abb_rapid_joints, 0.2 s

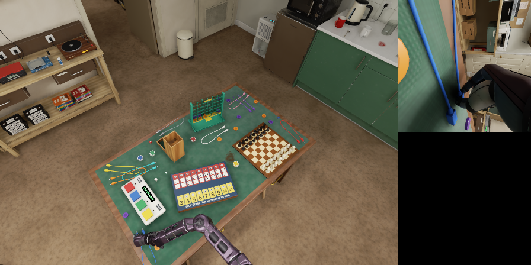R joints 82 14 -109 73 33 -28 11, 647 57 12, 68 -16 -72, 24 97 0, 0, tips 13 30 104, 14 49 106, 5 36 59, -8 34 53, -18 33 47. Torso joints 538. Base. Camera 188 30 1472, 39 -44 -81, -75 -67 0
MoveAbsJ [82.0,13.7,-108.6,73.3,32.8,-27.5,10.8], vmax, fine, tool0;
g_MoveTo 0.2;
Set_thumb [12.5,30.0,104.3];
Set_index [13.8,49.2,106.1];
Set_middle [5.4,36.4,58.7];
Set_ring [-8.5,33.5,52.5];
Set_little [-17.5,33.0,47.3];
Set_torso [537.8];
Set_base [0.0,0.0,0.0];

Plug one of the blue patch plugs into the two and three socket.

MoveAbsJ [82.0,13.6,-108.7,73.2,32.9,-27.4,10.7], vmax, fine, tool0;
g_MoveTo 0.0;
Set_thumb [14.4,45.4,99.6];
Set_index [16.0,33.5,99.7];
Set_middle [5.4,36.4,55.7];
Set_ring [-8.5,33.6,50.9];
Set_little [-17.4,33.1,44.9];
Set_base [0.0,-0.1,0.0];
